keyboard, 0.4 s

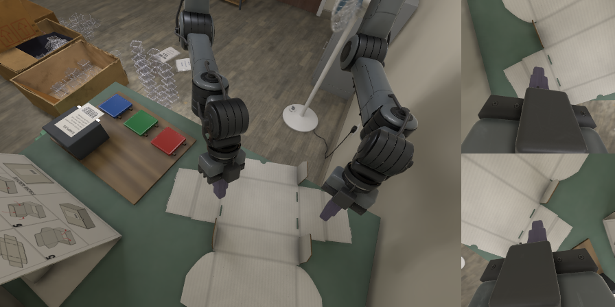R 12 505 194, -2 94 -33, -82 -20 -53, 0. L 280 512 147, -14 95 -29, -73 10 67, 0. Base. Camera 1457, 7 85 52, 100 -8 0

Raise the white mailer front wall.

R> d26 f1 w22 i3 q11 j4 L> a5 r2 w26 i2 e9 l3
